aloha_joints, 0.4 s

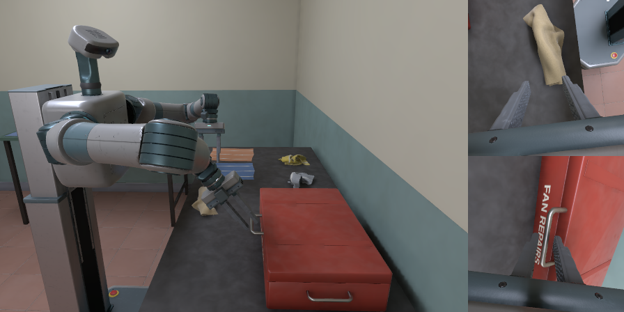R joints 102 37 -120 134 -139 75 18, 588 -168 106, 61 0 -79, 79 0 61, 27. L joints 59 66 -48 137 -83 94 -22, 412 273 161, 0 -26 -97, -100 0 0, 59. Torso joints 656. Base. Camera 580 -1066 625, -4 95 -31, 100 4 -1
[1.027, 1.146, -0.832, 2.391, -1.454, 1.645, -0.388, 0.46, 1.776, 0.654, -2.096, 2.330, -2.418, 1.317, 0.322, 0.21, 0.656, 0.000, 0.000, 0.000]

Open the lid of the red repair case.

[1.025, 1.147, -0.833, 2.391, -1.456, 1.643, -0.389, 0.46, 1.769, 0.647, -2.114, 2.311, -2.438, 1.300, 0.329, 0.21, 0.657, 0.000, 0.000, 0.000]
